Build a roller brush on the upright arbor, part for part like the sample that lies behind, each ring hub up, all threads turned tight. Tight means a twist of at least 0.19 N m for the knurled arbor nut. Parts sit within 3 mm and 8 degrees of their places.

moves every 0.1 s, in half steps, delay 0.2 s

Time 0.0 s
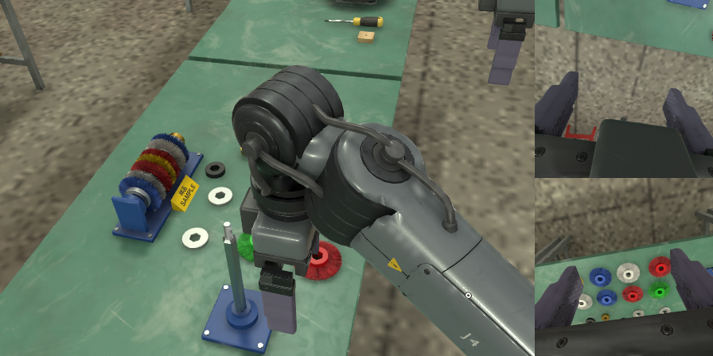C542 R580608425500600500471500404094e642498430 L499616333500600500529500596094e558592271

hold
B499497503
B498489509
B496479519
B494468528
B492458536
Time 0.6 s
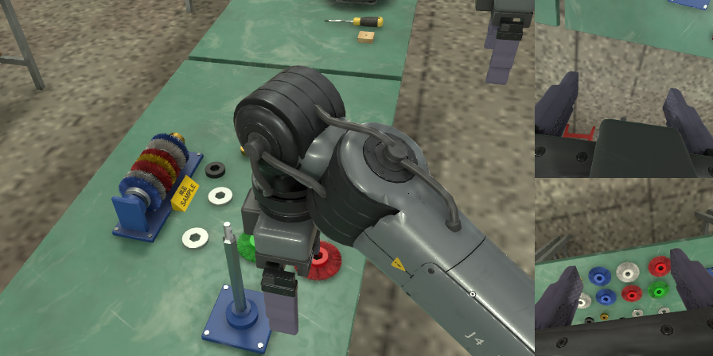C542 R579608426500600500473500404094e642498432 L500616333500600500527500596094e559592272

B491450543
B491444549
B491439554
B490436557
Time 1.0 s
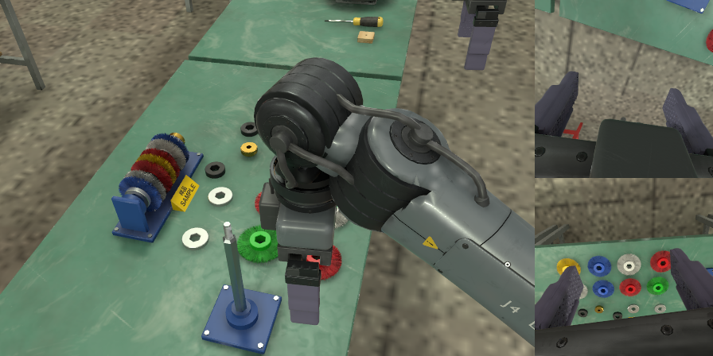C542 R572608438500600500485500401094e634498449 L504616336500600500515500599094e569592281

B489435558
B490435557
B490437555
B491442551
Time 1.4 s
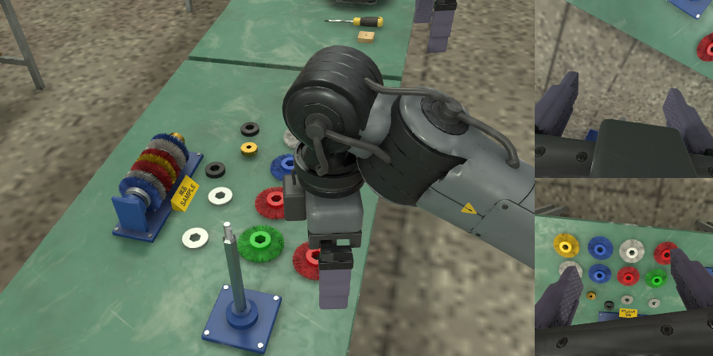C542 R559608452500600500502500400094e618498474 L509616340500600500498500600094e582592297

B491448546
B492455539
B493464532
B495473523
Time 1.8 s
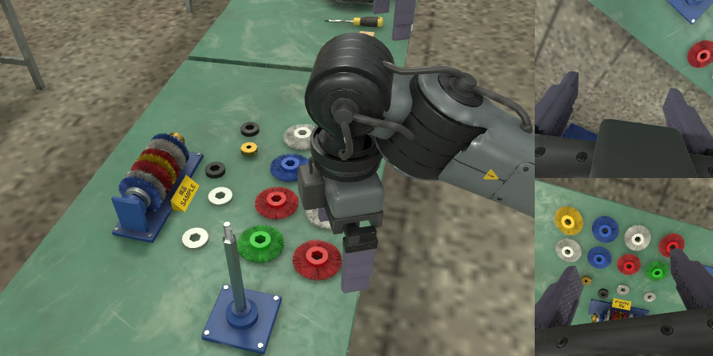C542 R545608464500600500517500401094e600498494 L513616345500600500483500599094e592592314

B497484514
hold
hold
hold
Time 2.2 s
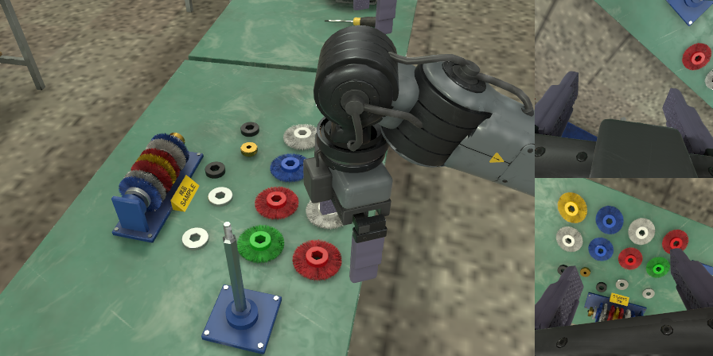C542 R539608468500600500523500403094e590498503 L514616348500600500477500597094e596592323

hold
hold
hold
hold
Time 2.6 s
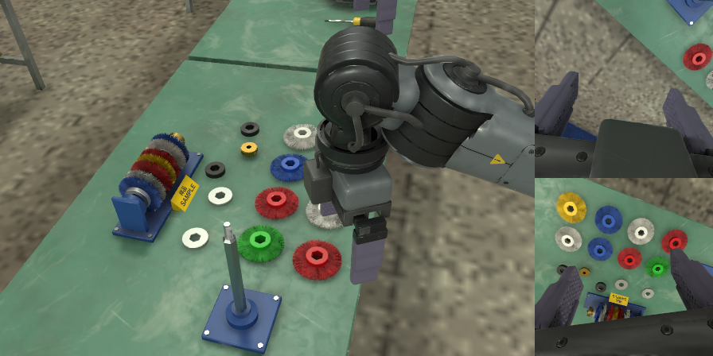C542 R539608467500600500523500403094e590498503 L514616347500600500477500597094e596592323

R500506500e500506500 L500506500e500506500
R500516500e500516500 L500516500e500516500
R500528500e500528500 L500528500e500528500
R500536500e500536500 L500536500e500538500
R500544500e500544500 L500544500e500542500
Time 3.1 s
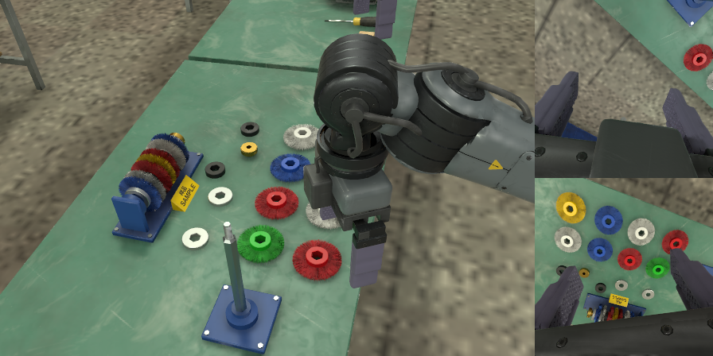C542 R539610467500600500523500403094e590500503 L514619347500600500477500597094e596594323

R500552500e497548502 L500552500e503544501
R500552500e496548501 L500552500e504544499
R502544499e500542500 L502544499e502542499
R500540500e500540500 L500540500e500540500
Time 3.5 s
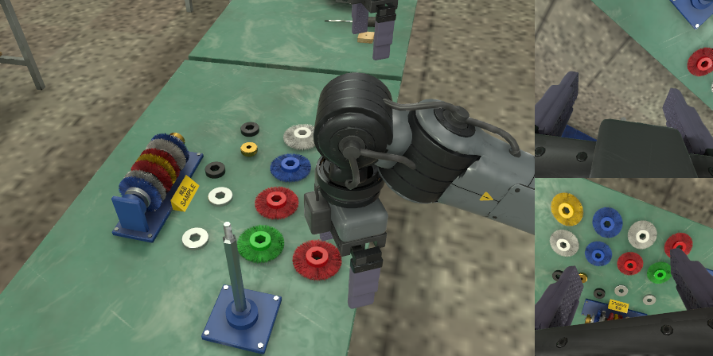C542 R539621467500600500523500403094e590509503 L514629347500600500477500597094e596603323

R500538500e502538499 L500538500e500540500
R500538500e502540499 L500538500e500540500
R500540500e500542500 L500540500e500540500
R500540500e500540500 L500540500e500540500
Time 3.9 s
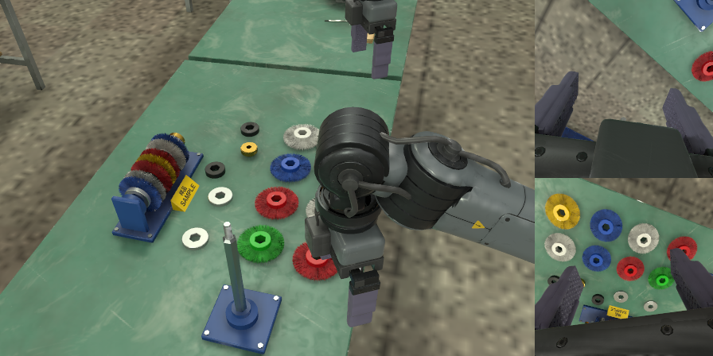C542 R539630467500600500523500403094e589518503 L515638347500600500477500597094e596612323

R500540500e500540500 L500540500e500540500
R500538500e502538499 L500538500e500540500
R500540500e502540499 L500538500e500540500
R500540500e500540500 L500540500e500540500
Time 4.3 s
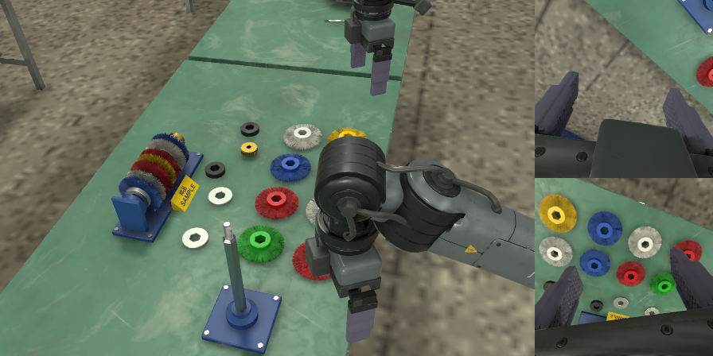C542 R539639467500600500523500403094e589527503 L515647347500600500477500597094e596621323

R500540500e500540500 L500540500e500540500
R500540500e500540500 L500540500e500540500
R500540500e500540500 L500540500e500540500
R500540500e500540500 L500540500e500540500
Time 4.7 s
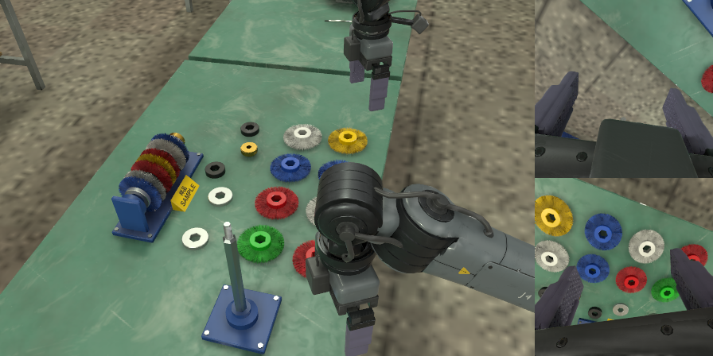C542 R539648467500600500523500403094e589536503 L515656347500600500477500597094e596630323

R500538500e500540500 L500540500e500540500
R500536500e503538501 L500538500e500540500
R500530500e504534499 L500530500e497538499
R500520500e504524499 L500518500e496528501
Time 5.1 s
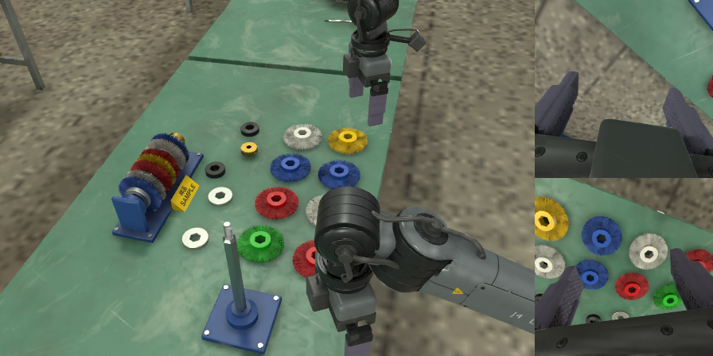C542 R539656467500600500523500403094e589545503 L515665347500600500477500597094e596639323

R500510500 L500508500e497514499
hold
hold
hold
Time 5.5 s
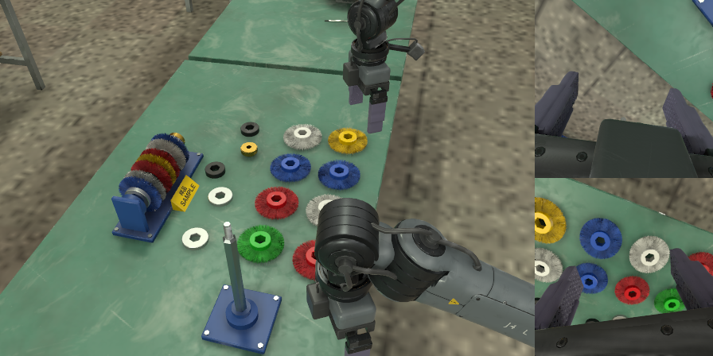C542 R539660467500600500523500403094e590550503 L515668347500600500477500597094e596645323

L500502500
R496500501498496501500
R493500500499492503500
R489498502499490506500
R487498502497486507500e510510508
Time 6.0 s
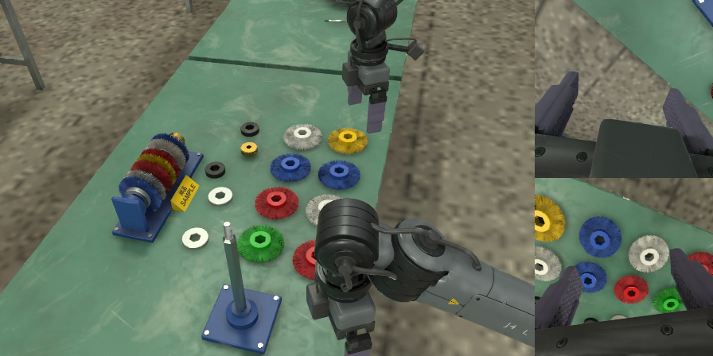C542 R538660467499600499525500403094e590551503 L515668347500600500477500597094e596645323

R482498503497480507500e510516510
R477498501498476508500e511516512
R472496502499472513500e512518511
R470496502500470514500e512520511
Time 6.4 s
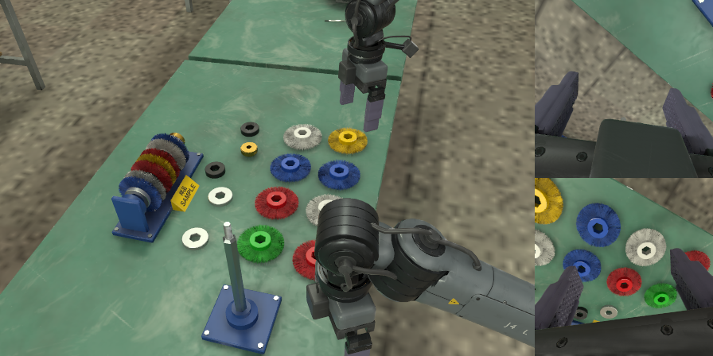C542 R535659468495600498537500407094e592552505 L515668347500600500477500597094e596645323

R468496503500466514500e514522513
R464494501501462516500e511526512
R461492500503458518500e510528510
R458492500504456519500e508530509
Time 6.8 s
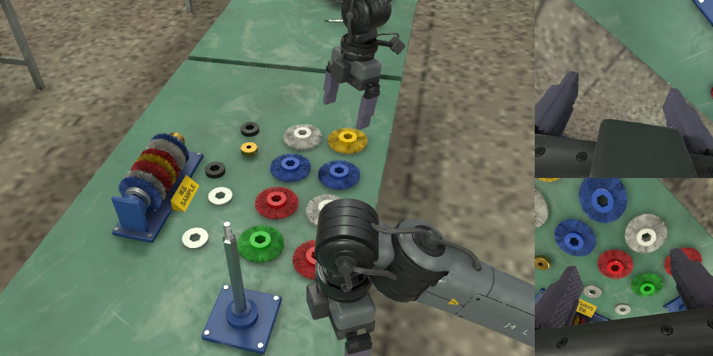C542 R528658468485599495558505419094e595557507 L515668347500600500477500597094e596645323

R457492498506454520500e510532510
R453490496508452522500e507536510
R452490494510450522500e507536510
R451490492514448524500e502538506
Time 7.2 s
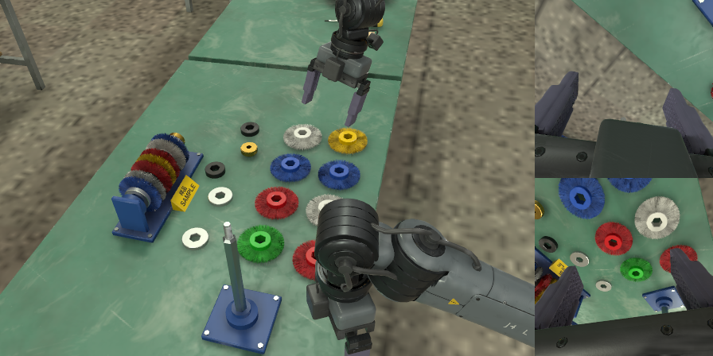C542 R519656468473596491581517444094e597563509 L515668347500600500477500597094e596645323

R450488491517448525500e498538504
R448486488517446525500e498536504
R447484486520446525500e494538502
R445482484524446527500e488538501
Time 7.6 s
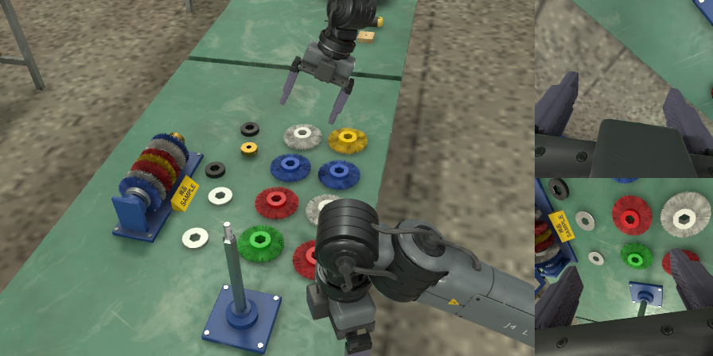C542 R508654466461591488591537481094e597572511 L515668347500600500477500597094e596645323

R446480479525446526500
R446478479528448527500
R447478476530448526500e483532493 Le501500502
R447474476531450527500
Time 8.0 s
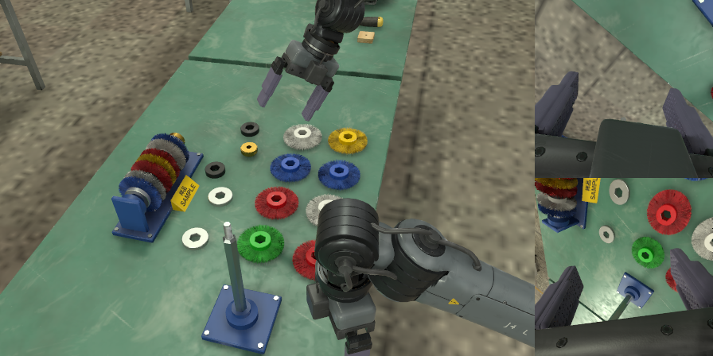C542 R496650462449585485581553526094e595580511 L515668347500600500477500597094e596645323

R446470471533450526500
R451474471534454525500
R452470470534456525500e474520487
R455470470533458523500e474514487
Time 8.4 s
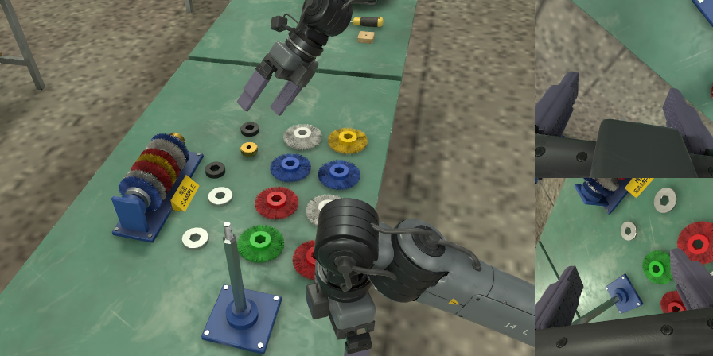C542 R485644456439578483553555565094e590588509 L515668347500600500477500597094e596645323

R455466470533460523500e473512485
R460470470532464522500
R465468471532466522500
R469470473531470520500
